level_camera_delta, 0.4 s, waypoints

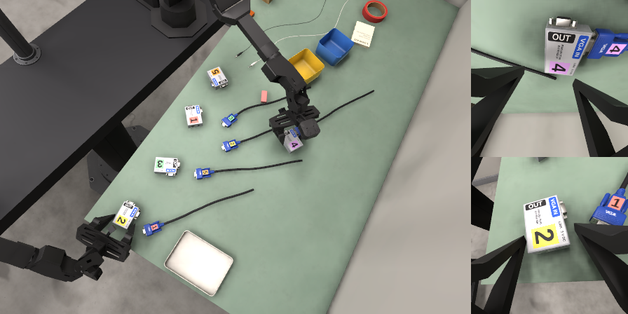R -270 971 126, 30 70 65, 91 0 -41, 66. L 246 931 389, 15 91 -39, 94 -1 34, 66. Camera 992, 6 94 33, 100 -7 0

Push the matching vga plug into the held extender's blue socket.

R500506502500501499474 L440495499504559506486
